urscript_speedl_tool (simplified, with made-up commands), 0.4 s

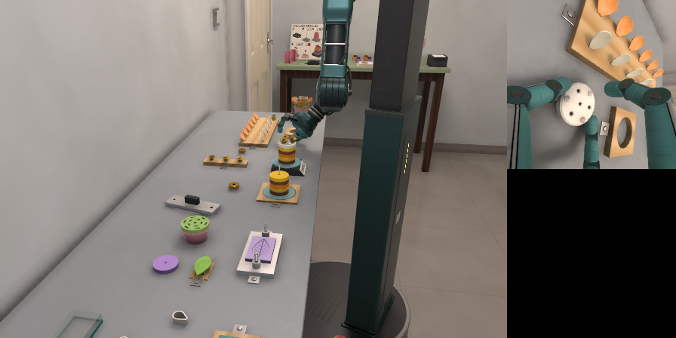R 110 525 1499, -60 61 52, 33 -40 86, 54, tips 0 -38 152, 24 14 150, -35 20 152. Base. Camera 560, -1 40 92, 100 1 0

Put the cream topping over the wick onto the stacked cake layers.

speedl(in_tool([0.056, 0.034, -0.051, 0.00, 0.00, 0.00]), a=5)
rq_move(186)
set_thumb([0.000, 0.000, 0.000])
set_index([0.000, 0.000, 0.000])
set_middle([0.000, 0.000, 0.000])
set_base([0.000, 0.000, 0.000])
